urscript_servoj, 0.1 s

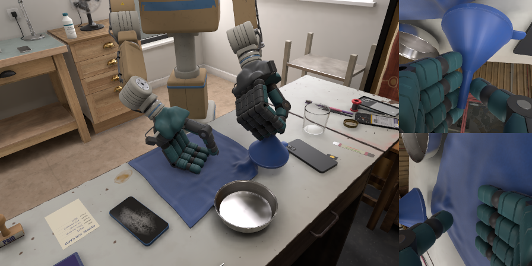R joints 55 -7 24 52 -55 101, 661 146 42, 18 72 -67, -16 -65 -74, 34, tips 0 -32 180, 43 27 183, 14 27 183, -14 27 183, -43 27 183. L joints 22 9 96 -13 -77 -45, 667 336 146, 64 31 -70, -57 80 -17, 8, tips 0 19 180, 43 -15 183, 14 -15 183, -14 -15 183, -43 -15 183. Torso joints 656. Camera 1304 229 550, -82 -12 -55, -10 99 -6
servoj([0.9528, -0.1292, 0.4102, 0.9017, -0.9599, 1.7559]) # right
rq_move(200) # right
set_thumb([0.000, -0.032, 0.180]) # right
set_index([0.043, 0.027, 0.183]) # right
set_middle([0.014, 0.027, 0.183]) # right
set_ring([-0.014, 0.027, 0.183]) # right
set_little([-0.043, 0.027, 0.183]) # right
servoj([0.3831, 0.1645, 1.6748, -0.2237, -1.3515, -0.7932]) # left
rq_move(241) # left
set_thumb([0.000, 0.019, 0.180]) # left
set_index([0.043, -0.015, 0.183]) # left
set_middle([0.014, -0.015, 0.183]) # left
set_ring([-0.014, -0.015, 0.183]) # left
set_little([-0.043, -0.015, 0.183]) # left
set_torso([0.656])

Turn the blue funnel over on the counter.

servoj([0.9523, -0.1293, 0.3909, 0.9135, -0.9492, 1.7373]) # right
rq_move(191) # right
set_index([0.043, 0.033, 0.184]) # right
set_middle([0.014, 0.033, 0.184]) # right
set_ring([-0.014, 0.033, 0.184]) # right
set_little([-0.043, 0.033, 0.184]) # right
servoj([0.3848, 0.1652, 1.6734, -0.2227, -1.3521, -0.7930]) # left
rq_move(255) # left
set_thumb([0.000, 0.005, 0.174]) # left
set_index([0.043, -0.008, 0.180]) # left
set_middle([0.014, -0.006, 0.180]) # left
set_ring([-0.014, -0.008, 0.180]) # left
set_little([-0.043, -0.008, 0.180]) # left
